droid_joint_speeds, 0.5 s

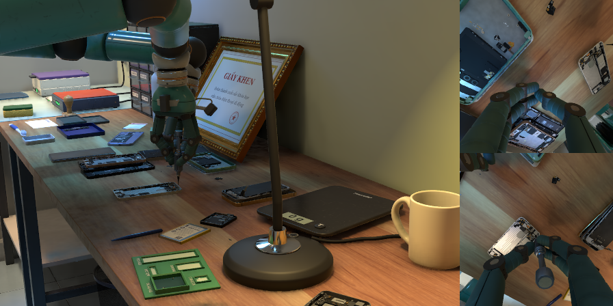R joints 121 55 -96 99 99 -72 116, 515 -106 72, 1 0 -100, 68 -73 1, 3, tips 0 -9 145, 12 9 146, -12 13 145. L joints 105 33 -73 58 -79 91 -91, 563 42 38, -28 -12 -95, -70 -65 29, 0, tips 0 6 145, 12 -4 146, -12 -3 146. Torso joints 381. Base. Camera 71 -1256 391, 43 87 -25, 90 -45 -2

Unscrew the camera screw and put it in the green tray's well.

[0.03, -0.02, -0.08, -0.02, 0.02, 0.07, 1.17, 1.00, 0.000, 0.000, 0.000, 0.000, 0.000, 0.000, 0.000, 0.000, 0.000, 0.00, 0.00, 0.00, 0.00, 0.00, 0.00, 0.00, 1.00, 0.000, 0.000, 0.000, 0.000, 0.000, 0.000, 0.000, 0.000, 0.000, 0.000, 0.000, 0.000, 0.000]
